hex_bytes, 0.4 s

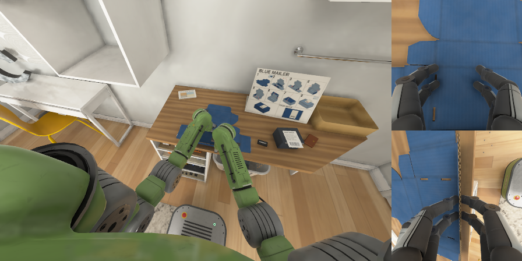R 125 681 390, 9 94 33, -23 34 -91, 0, tips 18 -2 145, 18 12 145, -18 12 146, -18 -1 145. L 51 703 534, 14 90 42, 97 -3 -25, 70, tips 18 44 147, 18 -43 147, -18 -43 146, -18 43 147. Base. Camera 728, -2 80 60, 100 3 0

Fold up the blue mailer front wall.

8007EF811800800800FFF8008437C98007B27C78007AA7BE8008537BC8058018008008008007018008008008008008008008008008008047F2800800800
